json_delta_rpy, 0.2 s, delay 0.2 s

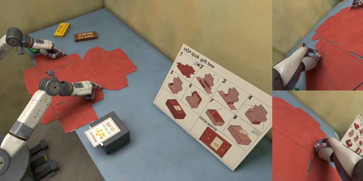R 675 -201 792, 22 1 -98, 98 5 22, 0, tips 38 83 86, 23 116 120, 5 40 64, -10 37 59, -21 38 54. L 589 156 794, 21 -3 -98, -97 14 -21, 0, tips 38 -83 86, 21 -113 121, 6 -40 64, -10 -38 59, -21 -38 55. Camera 572 -894 1604, 30 58 -76, 89 -46 -1

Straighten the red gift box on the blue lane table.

{"right": {"position": {"x": -0.4, "y": 2.2, "z": 0.0}}, "left": {"position": {"x": -11.6, "y": -1.0, "z": -0.9}, "rotation": {"roll": -0.3, "pitch": 0.1, "yaw": -0.4}}}
